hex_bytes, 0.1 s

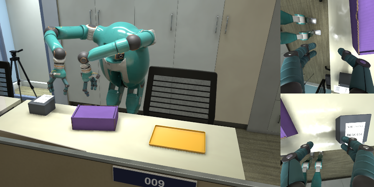R -498 617 1402, -11 99 -12, -96 -7 27, 74, tips 0 -46 146, 12 45 147, -12 45 147. L -305 627 1435, 7 98 19, -33 20 -92, 57, tips 0 37 145, 12 -37 147, -12 -37 147. Base. Camera 762, 1 41 91, 100 -2 0

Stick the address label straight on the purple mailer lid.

80080080080080080068B8008008008008008008008008008008008008008008008CE800800800800800800800800800734830782
